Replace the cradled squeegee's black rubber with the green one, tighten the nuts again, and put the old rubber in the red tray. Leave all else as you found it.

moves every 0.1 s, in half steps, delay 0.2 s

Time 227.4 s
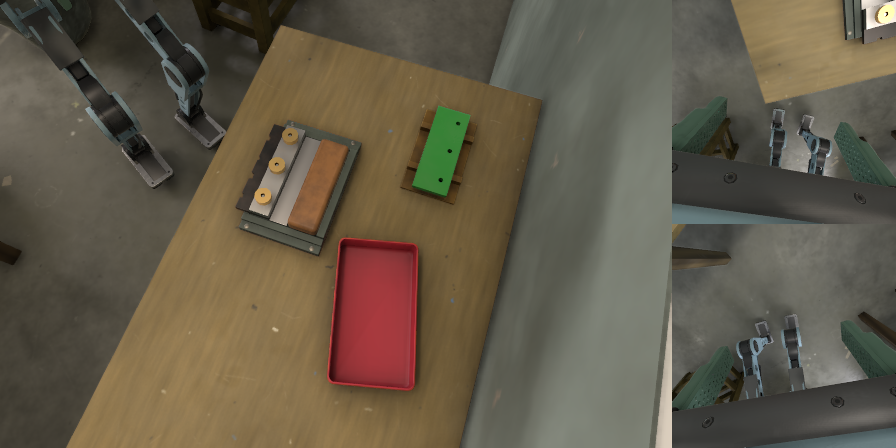C570 R397618360499600500426500432110e330574323 L481616389501600500426500433110e490575465

hold
B501499501
B505495505
B511491510
B517486515
B523482520
B527478525
B531474528
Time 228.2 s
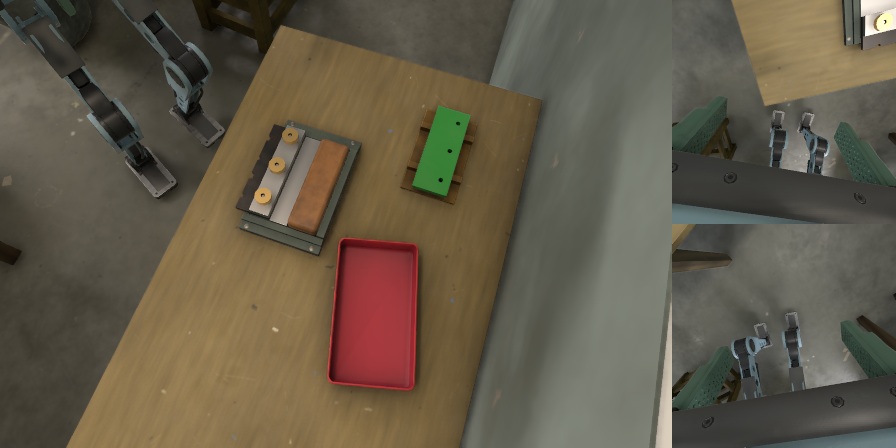C570 R401618355499600500429500430110e337574313 L484616386501600500428500430110e490575462

B535472531
B539469534
B541467537
B543466539
B544465540
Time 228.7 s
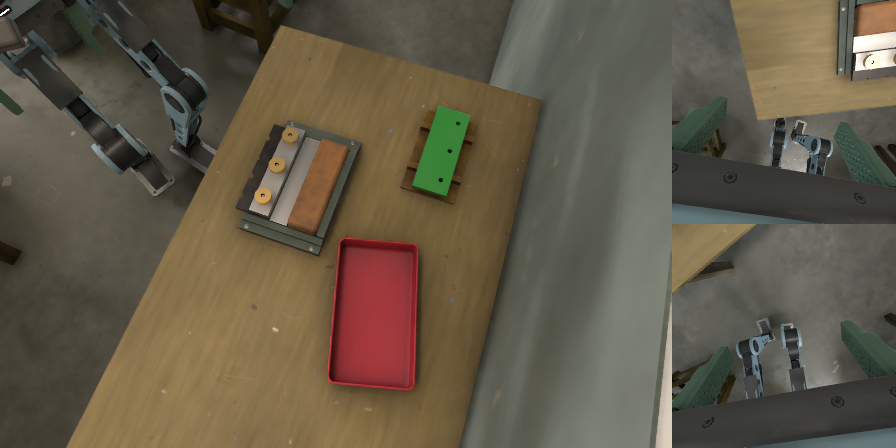C570 R417618334499600500439500421110e357574287 L495616377501600500438500421110e491575453

B545464540
B545465540
B544466539
B542467538
B539468535
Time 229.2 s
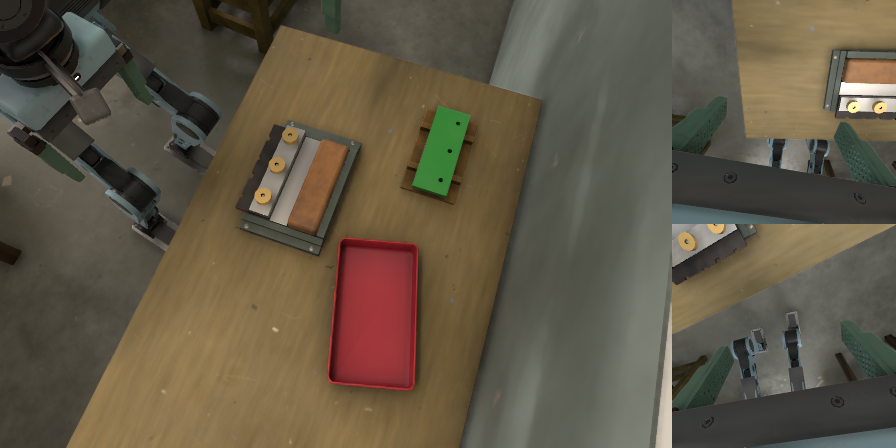C570 R437618316499600500450500413110e387574259 L508616369501600500450500414110e494575443

B536471533
B533474530
B529476526
B524480522
B519484517
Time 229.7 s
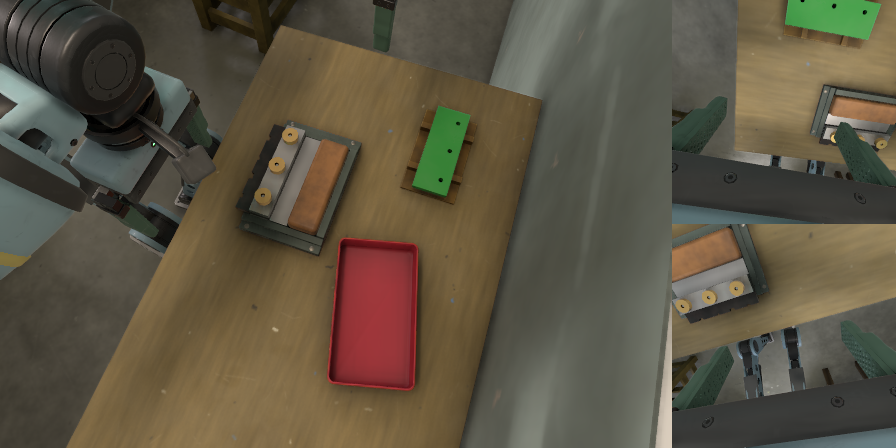C570 R457618302499600500461500408110e413574239 L521616363500600500461500408110e497575436

B514489512
B508493508
hold
hold
hold
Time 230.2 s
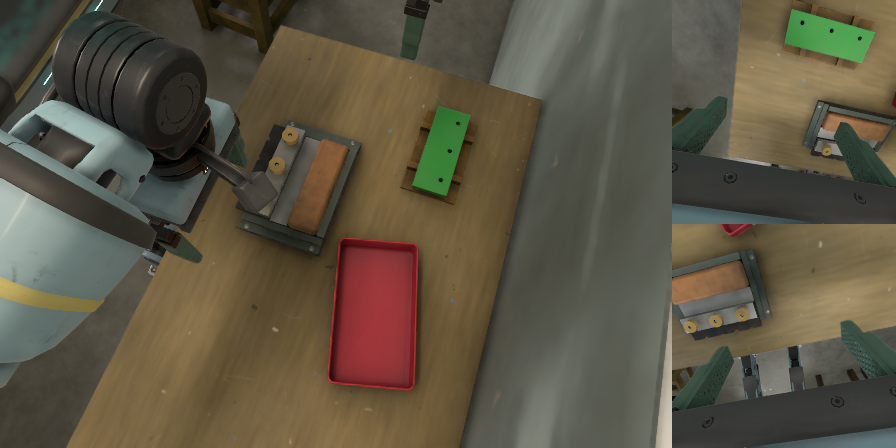C570 R466618297499600500466500406110e423574233 L526616362500600500466500406110e499575433

hold
hold
R507502477500530500460 L483502491
R515502452500558500460 L459504481
R522502428502568499460 L435508470
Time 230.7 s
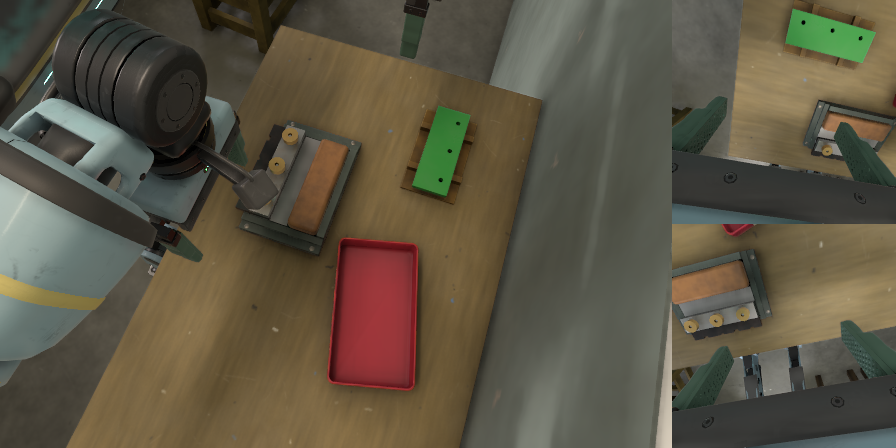C570 R465618297499600500464500407110e422575233 L525616362500600500466500406110e498575433

R527502415500568500472e460504476 L419510462
R528504411500568500500 L413510459500500503500
R528504411499570498500 L412510460e500488474
R527504412500570500500 L412512460e499486470
R528502416500568500500 L411512459e498484463
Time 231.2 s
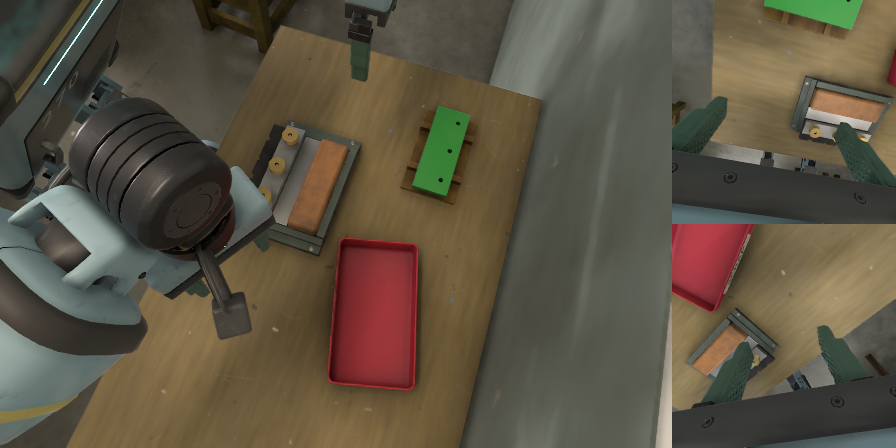C570 R472619276500600501415500448066e412577227 L506618353500600500466500406110e499573428

R523502430500568500500 L412512457e498484458
R519502444499568498500 L415510461
R513502459497568500500 L421510466
R508500475498564501500 L435508470
R504500489500540500500 L453506479
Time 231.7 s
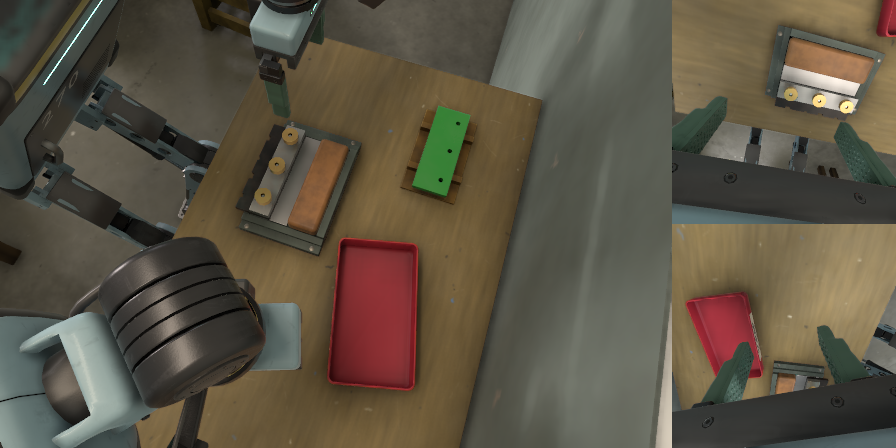C570 R479619256500600500401500517066e409578225 L480622341500600500466500406110e498569417

L469504487
L484502492
hold
hold
hold
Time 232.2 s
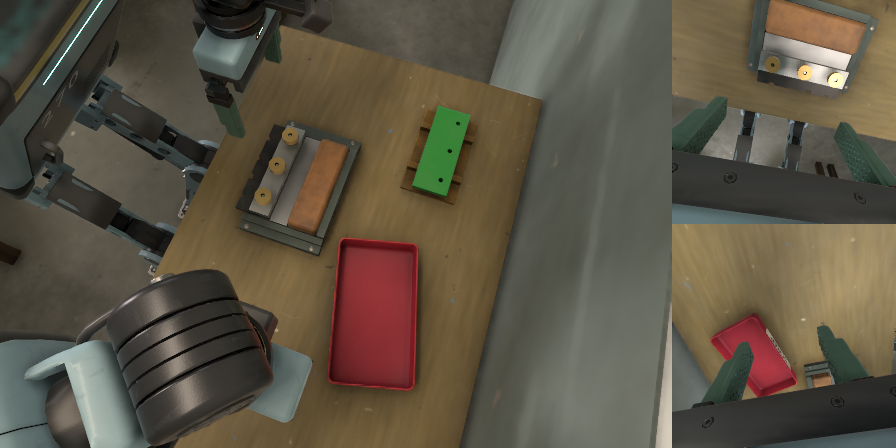C570 R479619254500600500406500534066e409578225 L472623338500600500466500406110e497568411

L503510495500544500460
L506524488499588498460e513532487
L511542478499602498460e515546478
L512554470500604500469e515550470
L512560470500604500500
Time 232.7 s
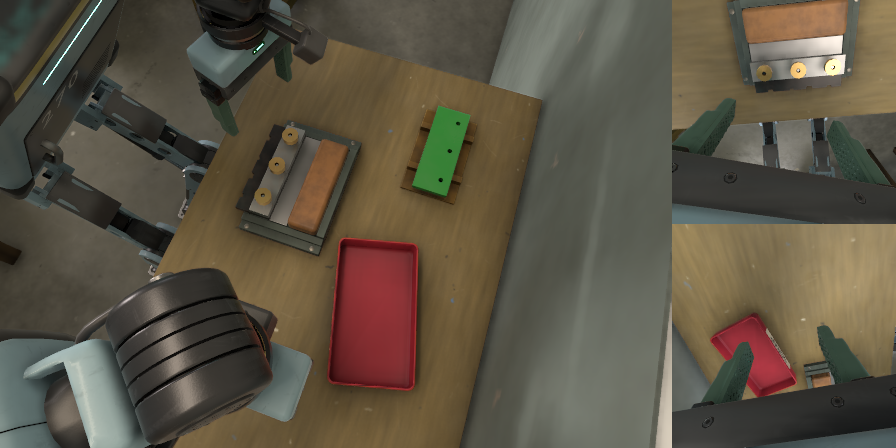C570 R479619254500600500406500534066e409578225 L474630334500600500418500443073e499574408

L510558474499604498500
L508554481498606501500
L506544488498598501500e506538488
L503530495499560498500
L500520500499522498500
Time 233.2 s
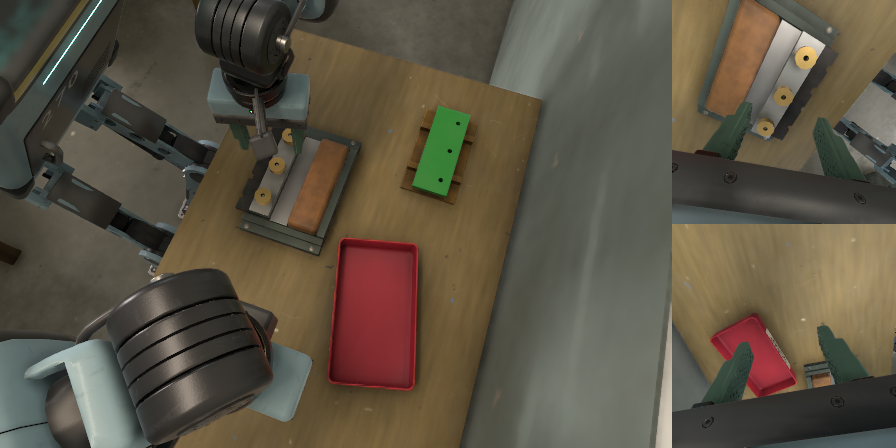C570 R479619254500600500406500534066e409578225 L476643329499600500403499526063e502588402

hold
L500502500
hold
hold
L500502500500542500476
L500506500500586500500
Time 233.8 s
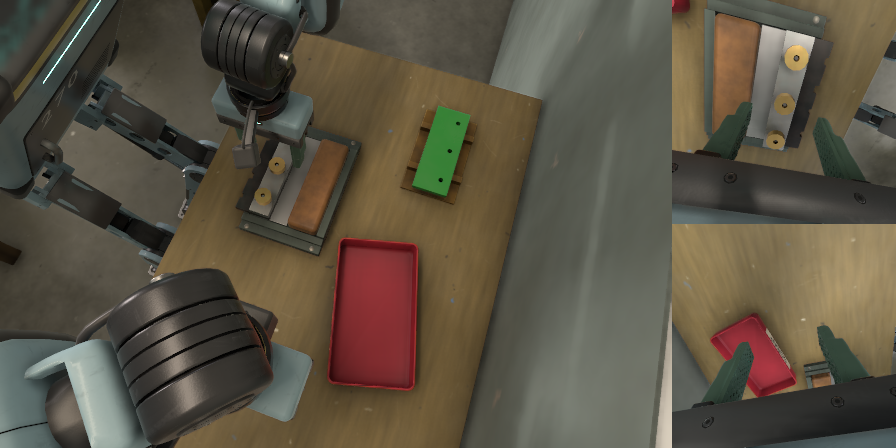C570 R479619254500600500406500534066e409578225 L476645329500600500406500535063e502590402

L500510500500604500500e502512499
L500512500499604498500e500508497
L500516500499604498500e502516499
L498520501500604500500e503524500
L500520500500604500500e502518499
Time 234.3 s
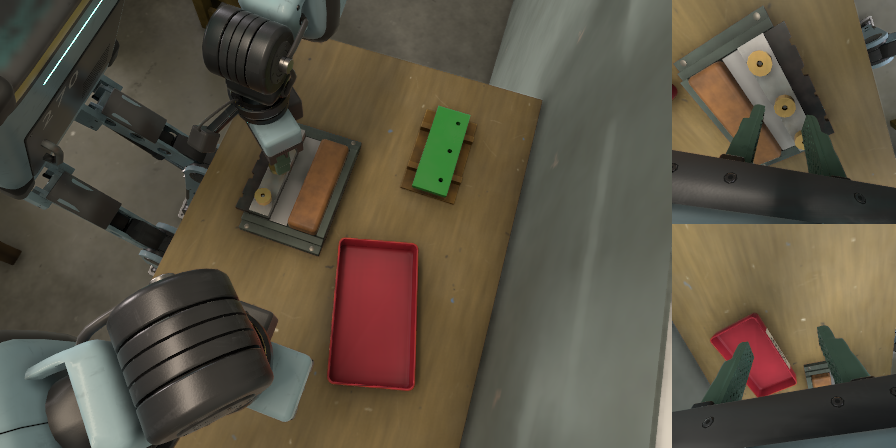C570 R479619254500600500406500534066e409578225 L476648329500600500469500595039e503594402

L500520500498604501500e501514502
L500518500498604501500
L501516502499604498500
L500514500499604498500
L500512500500604500500e501510502
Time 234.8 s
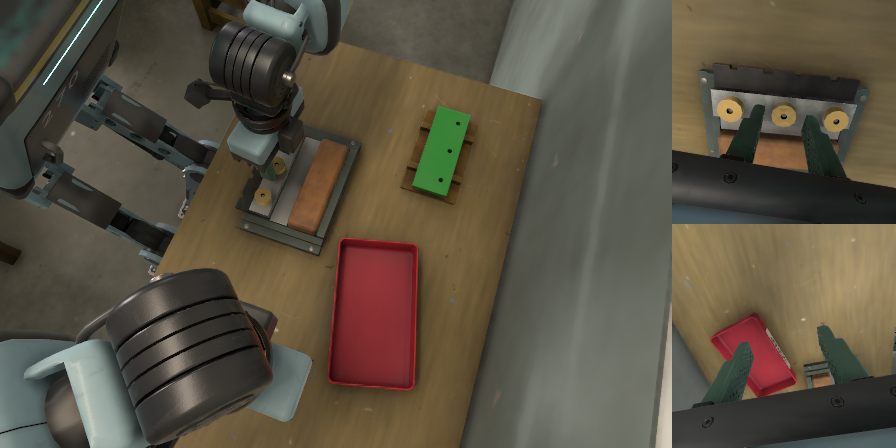C570 R479619254500600500406500534066e409578225 L476653329500600500562500578039e503599402

L500510500500604500500e500502500
L500508500498598501500
L500506500498560501500
L500506500500522500500
hold
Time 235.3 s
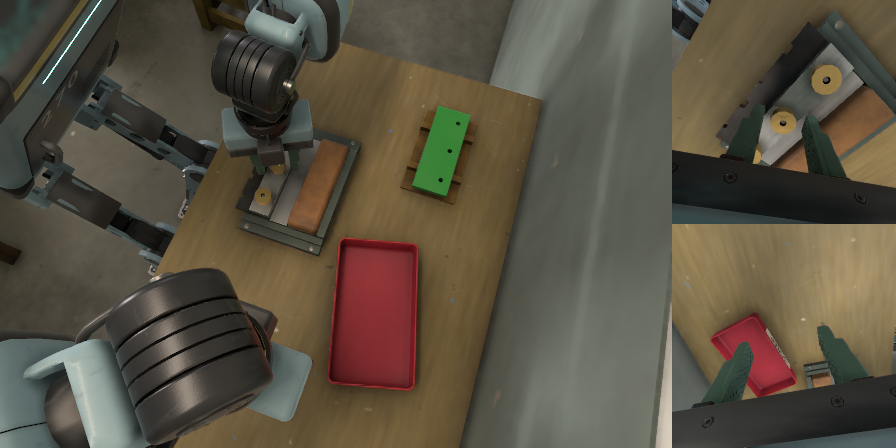C570 R479619254500600500406500534066e409578225 L476656329500600500600500504039e503601402

hold
hold
hold
L499500498500498500461
hold
hold
